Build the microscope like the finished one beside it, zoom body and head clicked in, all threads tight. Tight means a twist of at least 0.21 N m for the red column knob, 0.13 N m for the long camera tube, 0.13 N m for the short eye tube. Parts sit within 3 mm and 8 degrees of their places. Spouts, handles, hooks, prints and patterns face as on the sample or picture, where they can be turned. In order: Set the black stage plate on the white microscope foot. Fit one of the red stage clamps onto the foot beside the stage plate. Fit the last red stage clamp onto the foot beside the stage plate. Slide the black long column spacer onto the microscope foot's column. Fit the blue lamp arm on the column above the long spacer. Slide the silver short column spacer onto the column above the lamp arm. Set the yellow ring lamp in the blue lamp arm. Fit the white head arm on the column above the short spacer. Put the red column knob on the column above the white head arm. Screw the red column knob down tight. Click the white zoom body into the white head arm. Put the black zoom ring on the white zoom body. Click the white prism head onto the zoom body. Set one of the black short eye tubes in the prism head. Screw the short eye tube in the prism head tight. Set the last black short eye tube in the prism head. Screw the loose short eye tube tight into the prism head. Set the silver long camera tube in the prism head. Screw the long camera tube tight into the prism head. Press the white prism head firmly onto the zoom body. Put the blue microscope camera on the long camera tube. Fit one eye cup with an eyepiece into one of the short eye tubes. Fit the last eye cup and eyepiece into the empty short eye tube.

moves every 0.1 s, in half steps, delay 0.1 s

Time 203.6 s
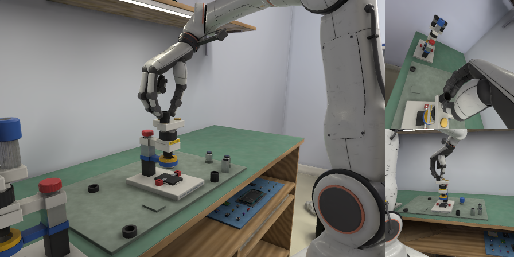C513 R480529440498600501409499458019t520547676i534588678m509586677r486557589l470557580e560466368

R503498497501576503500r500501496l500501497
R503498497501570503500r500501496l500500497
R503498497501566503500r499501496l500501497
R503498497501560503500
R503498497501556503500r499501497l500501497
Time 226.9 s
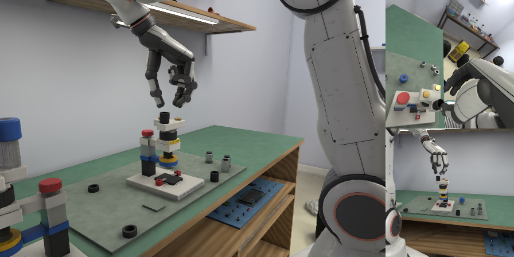C513 R484521441498600501586501551032t520540676i534593678m508593678r486557591l470555582e546468366

R548502521502466501500m500501500r500500502
R548508521503464499500l501501501
R548522521501464498500
R548540521501464498500
R548558521502464501500
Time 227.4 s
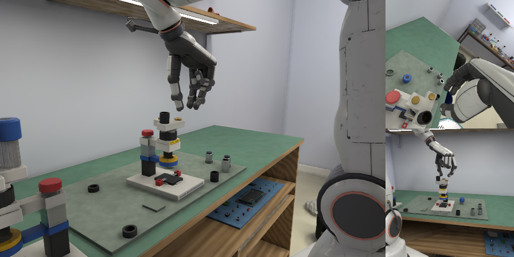C513 R496525447499600500564501577033t521539677i534594678m509594678r486557594l470556584e561464358

R548570521502464501500
R548576521502464501500
R548578521502464501500
R548580521504464501500
R546582521504466501500
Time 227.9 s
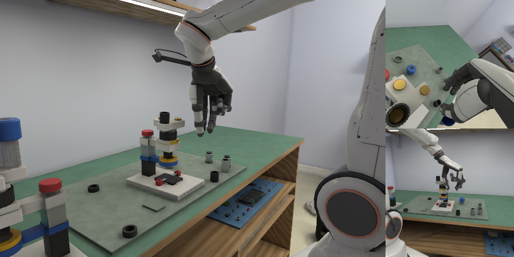C513 R509545453500600499533501595034t521539677i534594678m509594678r486557594l470556585e573464348

R541584517502470501500
R533584514503476499500
R523578508503484499500
R512570502502492501500
R506552500
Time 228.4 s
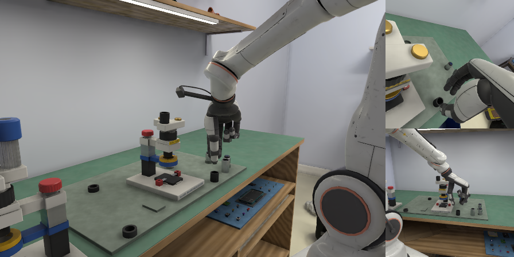C513 R517568457500600499510501600034t521539677i534594678m509594678r486557594l470556585e574464345

R502532501502500501500
R502516501
hold
hold
hold
hold
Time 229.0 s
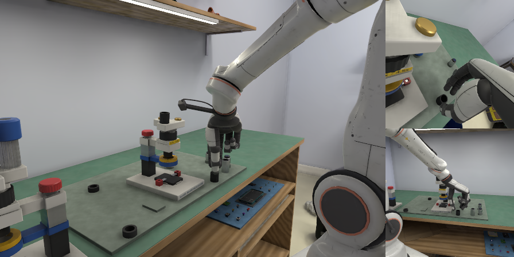C513 R518574458500600500509500600034t521539677i534594678m509594678r486557594l470556585e572464347

R500500500
hold
R499500502
hold
R500500500
hold
R501500498
R501504498
R501512498
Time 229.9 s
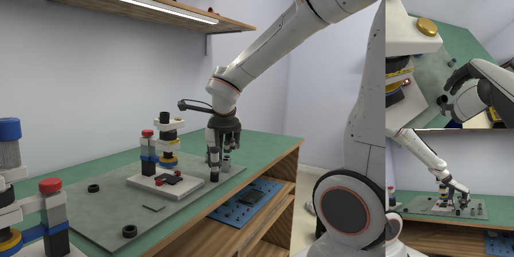C513 R517574458500600500509500600034t521539677i534594678m509594678r486557594l470556585e572464348

R502520501
R502524501t500505500i500496500m500496500
R503520499t500506500i500495500m500495500
R501512498t500506500i500495500m500495500
Rt500504500i500495500m500495500
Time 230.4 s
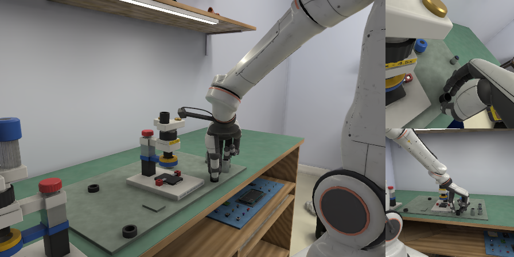C513 R517580458500600500509500600025t521544677i534590678m509590678r486557594l470556585e570464350

Rt500503499i500499500m500499500
Rt501507498i499497499m500498499r500500497l500500497
Rt501512496i499496498m500496498r500500496l501500496
R500496500t501510497r500500496
R500490500i499494498m500495498r500500496l501501496
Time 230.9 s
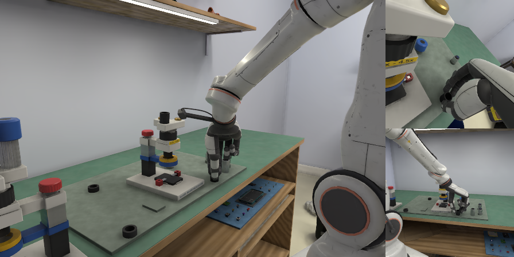C513 R517580458500600500509500600019t521548676i533588678m509588678r486557590l470556581e570464350

R502478501r500500496
R502458501i499494499r500501496l501501497
R500442500t501509498r500501496l500501497
R501426498
R501418498r500501496l500501497
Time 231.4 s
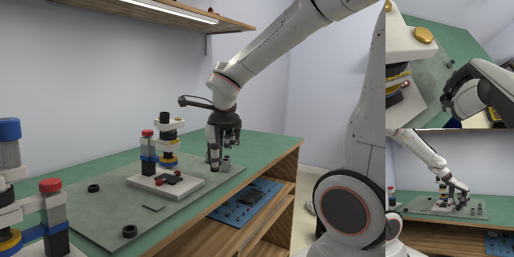C513 R517570458500600501509499600019t521547676i533588678m509587677r486558585l470557576e573464346

R500416500
R500416500r499501497l500501497
R500416500500498500500
R494416500500496500500r499502498l500501499
R480414497500490500500
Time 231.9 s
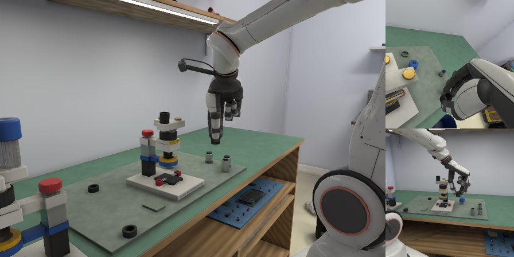C513 R517546457499600501508499600019t521547676i533588678m509587677r486559580l469559573e577465339

R463416491501482503500
R448428486501474503500
R436436483503468503500
R431454484503466503500
R434470483503466503500
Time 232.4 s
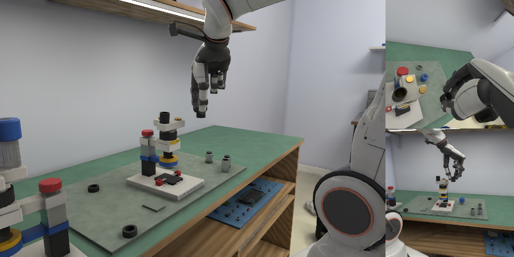C513 R504526454498600503486497599019t521547676i533588678m509587677r485560580l469559572e579466339

R440486485505468504500
R445494487505472504500
R463504491501480504500
R479510494501488504500
R492514499
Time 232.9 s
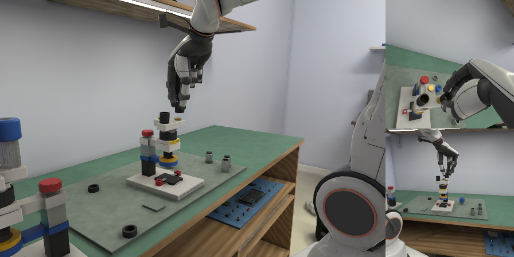C513 R490523450496600505462494592019t521547676i533588678m509587677r485560580l469559572e579465341

R500514500
R502508501
hold
hold
R504504499499500504500
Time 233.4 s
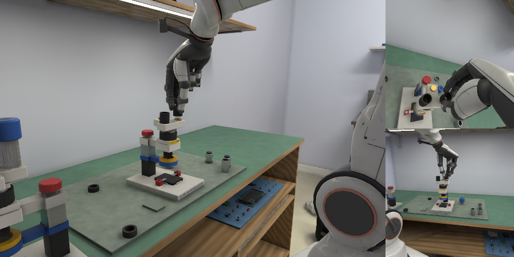C513 R489526450495600506461493592019t521547676i533588678m509587677r485560580l469559572e579465341

R506506500497500508500
R506506502
R504506501
R500508500501500496500
R497508501501500492500
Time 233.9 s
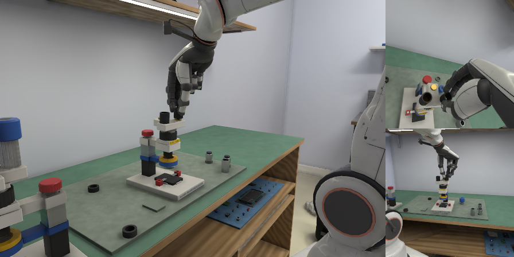C513 R490528450492600504461493592019t521547676i533588678m509587677r485560580l469559572e579465340

hold
hold
hold
R501502498498524499500
R501502498497548501500
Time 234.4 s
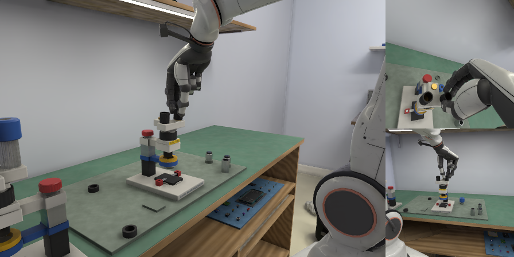C513 R489528451495600505463494593019t521547676i533587678m509587677r485560580l469559572e578465341

R499500497497558501500
R498502499497568501500
R498502499495582502500t501508498m500496499r500501499
R499500502495592502500
R499502502496596501500
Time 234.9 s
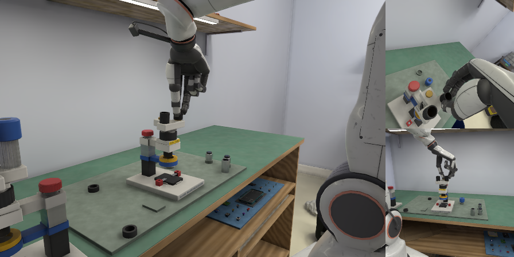C513 R489528450494600505528497596019t521547676i533588678m509587678r486561580l469559572e572464350

R497502501493598502500
R497500501493594502500
R499502502493592502500t501507498i500496499m500497499
R499502502494566500500t500503499i500498499m500499499
R500502500496526499500t501500500i500501500m500501500
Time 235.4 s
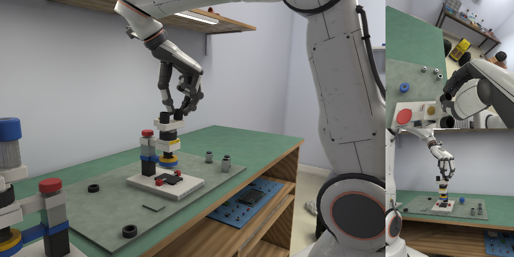C513 R488528451494600506592503539019t521547676i534587678m509587678r486561579l469559572e548467367

Rt500499500
R503500499t500498500i499502500m500501500
R503500499500472500500t500497500i500502500m500502500
R504500499501434498500t500496500i500504500m500504500
R507496498503412497500i500503500m500504500
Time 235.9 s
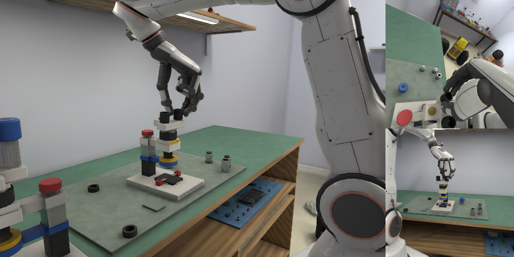C513 R488529451495600504588502548025t521544676i533590678m509590678r486561579l469559572e547468368

R505496498505408498500i500501500m500502500r500499502l500499502
R505496498507406498500t500499500r501495505l500500504
R505496498507404498500r500497508l501498505
R505496498506406500500r500499505l501497508
R504496499506420502500r500500504
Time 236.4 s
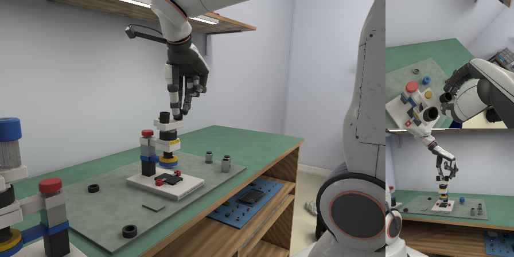C513 R489529451497600503517497599029t521542676i534592678m509593678r486557586l469558577e569464352

R504496501506436502500r500500503l500500504
R504496501504440499500r500500503l501500503
R504496501504442499500r500500503
R504496501504446501500r500500503
R504498501504452501500r500500503
